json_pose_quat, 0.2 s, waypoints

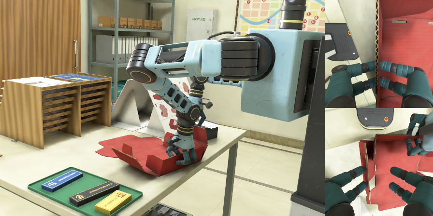R 468 -105 126, 1 18 -98, 3 98 18, 47, tips 19 -34 118, 19 29 115, -19 29 115, -19 -33 118. L 392 34 22, 11 0 -99, 99 -2 11, 0, tips 19 7 107, 19 -6 107, -19 -6 107, -19 6 107. Base. Camera -336 911 516, 67 -70 -23, -72 -70 5
{"right": {"position": [0.468, -0.105, 0.126], "rotation": [0.002, 0.013, 0.996, 0.089], "gripper": 0.047, "thumb": [0.019, -0.034, 0.118], "index": [0.019, 0.029, 0.115], "middle": [-0.019, 0.029, 0.115], "ring": [-0.019, -0.033, 0.118]}, "left": {"position": [0.392, 0.034, 0.022], "rotation": [0.039, 0.713, 0.699, 0.038], "gripper": 0.000, "thumb": [0.019, 0.007, 0.107], "index": [0.019, -0.006, 0.107], "middle": [-0.019, -0.006, 0.107], "ring": [-0.019, 0.006, 0.107]}, "base": [0.000, 0.000, 0.000]}

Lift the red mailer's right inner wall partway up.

{"right": {"position": [0.468, -0.148, 0.145], "rotation": [0.000, 0.013, 0.996, 0.088], "gripper": 0.041, "thumb": [0.019, -0.031, 0.116], "index": [0.019, 0.027, 0.115], "middle": [-0.019, 0.027, 0.115], "ring": [-0.019, -0.028, 0.116]}, "left": {"position": [0.392, 0.035, 0.017], "rotation": [0.037, 0.713, 0.699, 0.037], "thumb": [0.019, -0.002, 0.103], "index": [0.019, 0.010, 0.090], "middle": [-0.019, 0.010, 0.090], "ring": [-0.019, -0.009, 0.096]}}
